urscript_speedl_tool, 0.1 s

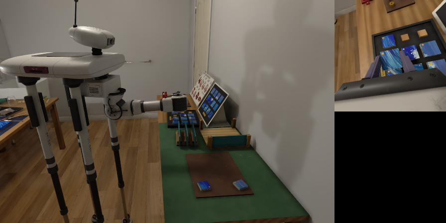R 60 630 1590, 0 70 71, 100 1 0, 49. Base. Camera 725, -1 38 93, 100 2 0

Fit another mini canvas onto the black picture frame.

speedl(in_tool([-0.028, -0.009, 0.084, 0.04, -0.02, -0.01]), a=5)
rq_move(164)
set_base([0.000, 0.000, 0.00])
